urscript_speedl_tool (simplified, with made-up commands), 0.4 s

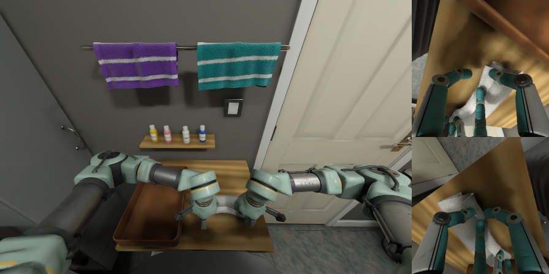R 156 560 266, 0 99 14, -87 6 -48, 17, tips 0 -19 145, 14 8 145, -13 7 145. L -7 560 267, 0 99 14, -86 -7 51, 38, tips 0 26 146, 22 -13 146, -25 -14 147. Base. Head 0 35. Camera 598, 0 58 82, 100 0 0

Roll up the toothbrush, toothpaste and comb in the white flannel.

right: speedl(in_tool([0.013, 0.008, -0.050, -0.09, 0.16, 0.00]), a=5)
right: rq_move(191)
right: set_thumb([0.000, -0.018, 0.002])
right: set_index([0.019, 0.012, 0.003])
right: set_middle([-0.021, 0.015, 0.003])
left: speedl(in_tool([0.014, -0.008, -0.051, 0.10, 0.16, 0.00]), a=5)
left: rq_move(189)
left: set_thumb([0.000, 0.000, 0.000])
left: set_index([0.000, 0.000, 0.000])
left: set_middle([0.006, 0.003, 0.000])
set_base([0.000, 0.000, 0.000])
set_head([0.00, 0.00])
